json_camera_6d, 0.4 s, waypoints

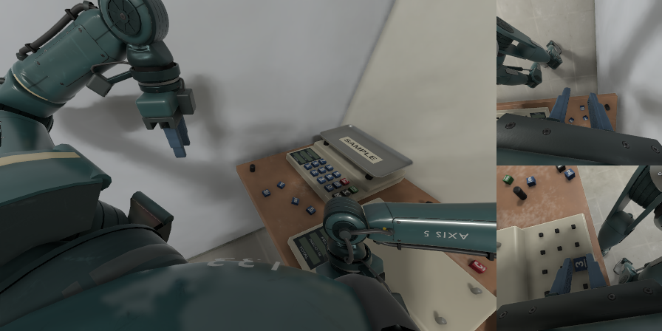R 205 290 320, 21 96 20, -93 26 -26, 25. L -142 -42 357, 0 73 69, -7 -68 73, 32. Base. Camera 498, 0 -72 -70
{"right": {"position": [0.205, 0.290, 0.320], "rotation": [0.302, 0.128, -0.945, -0.930, 0.258, -0.262], "gripper": 0.025}, "left": {"position": [-0.142, -0.042, 0.357], "rotation": [-0.998, 0.048, -0.047, -0.067, -0.684, 0.727], "gripper": 0.032}, "base": [0.000, 0.000, 0.000]}

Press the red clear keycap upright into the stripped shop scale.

{"right": {"position": [0.245, 0.262, 0.307], "rotation": [-0.013, 0.236, -0.972, -0.979, 0.195, 0.061], "gripper": 0.032}, "left": {"position": [-0.143, -0.042, 0.358], "rotation": [-0.997, 0.050, -0.056, -0.075, -0.680, 0.729], "gripper": 0.032}, "base": [0.000, 0.000, 0.000]}
